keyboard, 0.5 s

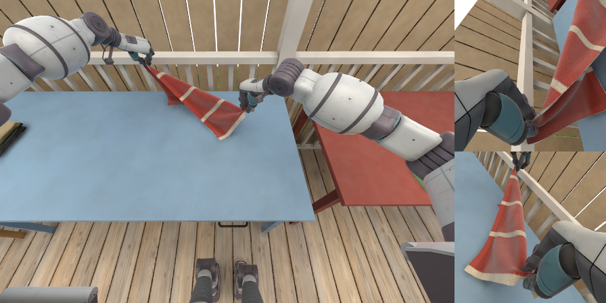R 82 529 558, -6 100 7, -57 -9 81, 0, tips 19 45 153, 30 64 155, 5 64 155. L -396 476 819, -15 86 48, -91 6 -41, 0, tips 21 -47 153, 30 -62 155, 6 -61 154. Base. Head 0 58. Camera 1503, 0 85 53, 100 0 0

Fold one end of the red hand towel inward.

B -1 1 0.0
